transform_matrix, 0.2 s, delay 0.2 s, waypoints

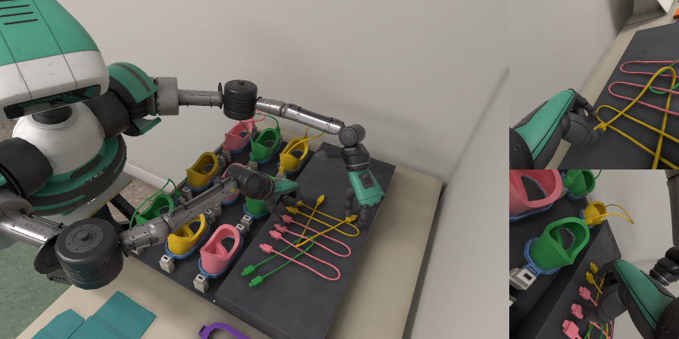R 545 239 26, 44 1 -90, -1 100 0, 37, tips 14 12 124, 15 84 125, 7 44 74, -10 40 66, -21 39 60. L 703 314 25, -4 -6 -100, -83 56 0, 13, tips 15 -27 125, 15 -67 126, 7 -43 74, -10 -40 66, -21 -39 59. Base. Camera 776 -330 740, -37 64 -67, 86 51 0
right matrix: -0.899 -0.015 0.438 0.545 -0.012 1.000 0.009 0.239 -0.438 0.003 -0.899 0.026; gripper: 0.037; thumb: 0.014 0.012 0.124; index: 0.015 0.084 0.125; middle: 0.007 0.044 0.074; ring: -0.010 0.040 0.066; little: -0.021 0.039 0.060
left matrix: -0.560 -0.828 -0.042 0.703 -0.825 0.561 -0.060 0.314 0.074 0.001 -0.997 0.025; gripper: 0.013; thumb: 0.015 -0.027 0.125; index: 0.015 -0.067 0.126; middle: 0.007 -0.043 0.074; ring: -0.010 -0.040 0.066; little: -0.021 -0.039 0.059
base: 0.000 0.000 0.000

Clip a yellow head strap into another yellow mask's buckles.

right matrix: -0.904 -0.006 0.427 0.547 -0.004 1.000 0.006 0.238 -0.427 0.004 -0.904 0.020; gripper: 0.039; thumb: 0.018 0.009 0.125; index: 0.016 0.084 0.126; ring: -0.010 0.041 0.065
left matrix: -0.546 -0.836 -0.041 0.715 -0.834 0.548 -0.058 0.310 0.071 0.003 -0.997 0.021; thumb: 0.016 -0.027 0.124; index: 0.015 -0.066 0.126; little: -0.021 -0.039 0.058
